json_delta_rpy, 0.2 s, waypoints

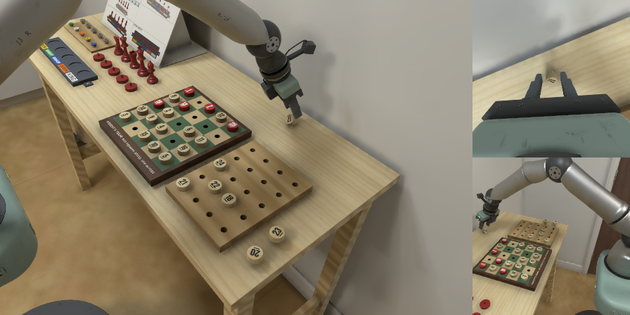R 771 -80 53, 44 -14 -89, -29 -96 0, 37. Camera 159 -577 588, 48 56 -68, 78 -63 4

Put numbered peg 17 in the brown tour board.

{"arm": {"position": {"x": -1.4, "y": 1.2, "z": -5.0}, "rotation": {"roll": 0.0, "pitch": 0.0, "yaw": 3.5}}}
